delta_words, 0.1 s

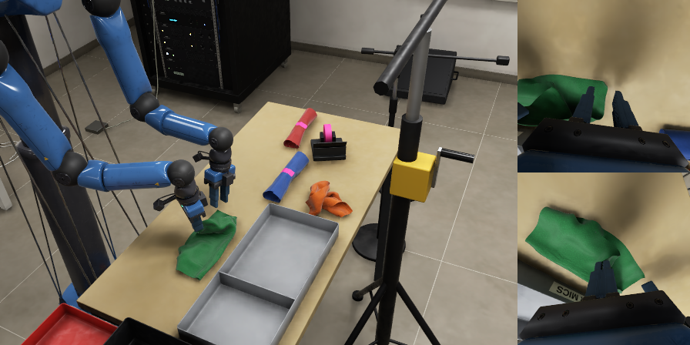R -249 1086 1182, 6 99 12, -46 -8 88, 2. L -195 1113 1329, -12 98 -13, 66 18 73, 35. Base. Camera 1165, -4 60 80, 100 6 0

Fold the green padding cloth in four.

R right 0 close 2 L down 10 B500500500
